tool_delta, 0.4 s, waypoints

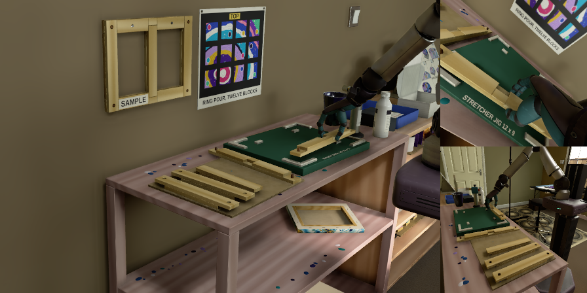R 388 510 1731, -3 100 -3, -81 0 59, 32, tips 15 27 124, 24 75 125, 7 74 125, -10 42 56, -22 42 51. Base. Camera 584, 1 31 95, 100 -3 0

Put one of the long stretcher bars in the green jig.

R485493507500500507485t502525492i499488498m499487496r500500500l501499501 B500500500
